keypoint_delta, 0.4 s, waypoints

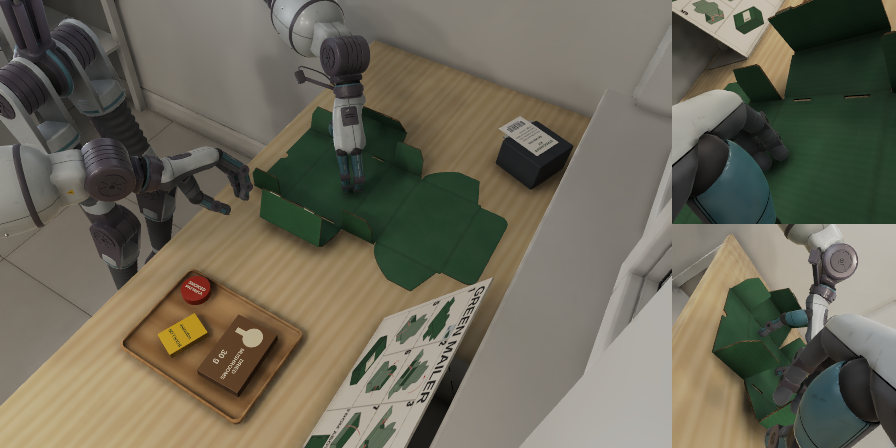R -191 839 738, 54 84 -9, 63 -33 71, 23, tips 22 36 153, 30 79 154, 6 80 154. L 43 906 891, 3 100 0, -19 1 98, 83, tips 21 -5 153, 30 -108 154, 6 -108 154. Base. Camera 928, 2 78 63, 100 -2 0

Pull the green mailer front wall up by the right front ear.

R497512608524480482508492486t500500500i500500500m500501500 L499526503499499497498501506t501496500i500500500m500501501 B500500500
